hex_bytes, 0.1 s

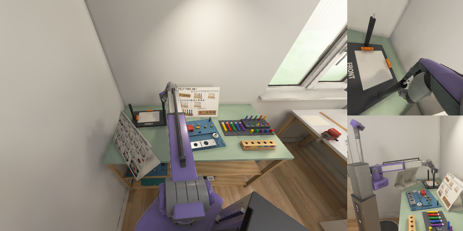R -94 645 855, 0 100 0, -63 0 77, 3, tips 14 32 122, 17 64 122, 6 35 80, -8 31 74, -18 32 65. Base. Head -49 44. Camera 1668, 0 69 72, 100 0 0

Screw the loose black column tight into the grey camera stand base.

800800800800800800ED77FA7D98017F4829800800800800800800800800800800800800800800800
